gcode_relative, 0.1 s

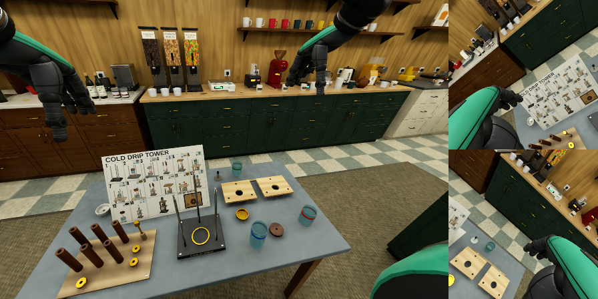R 472 -364 1312, 0 0 -100, 100 0 0, 96, tips 15 -12 123, 21 106 124, 4 106 125, -13 107 122, -28 104 102. L 444 143 1289, 0 1 -100, -100 0 0, 96, tips 15 12 123, 21 -106 124, 4 -106 125, -13 -107 122, -28 -104 102. Base. Head -17 31. Camera 108 -27 1407, 79 -26 -55, -30 -95 1

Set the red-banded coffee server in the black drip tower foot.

M100 (base) 13.9 -1.5 -1.3
